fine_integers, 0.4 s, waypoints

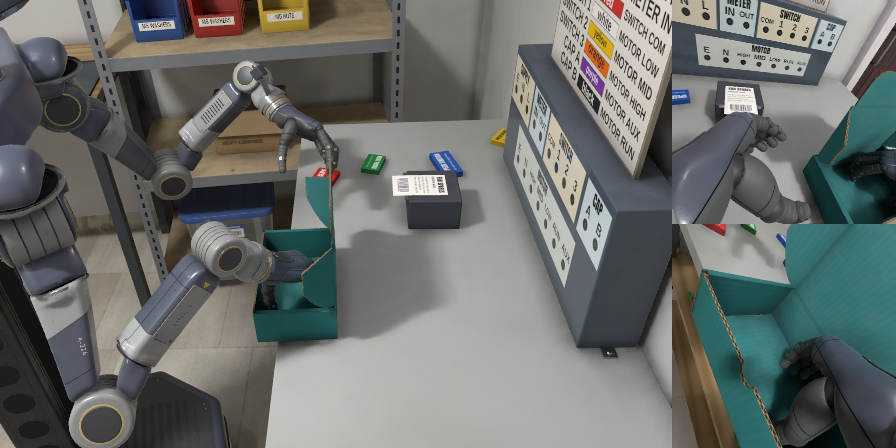R 446 -175 823, 7 3 -100, 92 39 8, 70, tips 15 4 124, 21 89 125, 4 89 126, -12 90 122, -28 92 108. L 533 56 951, -21 -75 -63, -96 26 1, 80, tips 15 1 124, 21 -94 125, 3 -94 125, -13 -95 121, -27 -96 107. Base. Camera 340 -991 1614, 18 77 -61, 96 -26 -4
44551,-17530,82269,17102,25839,1039,6958,1524,430,12437,2141,8861,12548,417,8915,12550,-1239,9001,12166,-2752,9158,10835,53325,5555,95051,14275,-18596,6696,7986,1516,52,12415,2118,-9421,12541,349,-9447,12543,-1281,-9507,12134,-2744,-9573,10670,0,0,0

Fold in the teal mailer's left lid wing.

45285,-16689,82993,19879,23095,1612,6949,1529,404,12434,2147,8882,12547,422,8937,12552,-1242,8981,12167,-2759,9138,10843,53024,8007,95183,15933,-20405,5210,7987,1525,42,12418,2110,-9380,12513,353,-9468,12543,-1277,-9528,12132,-2741,-9571,10681,-1,0,-1
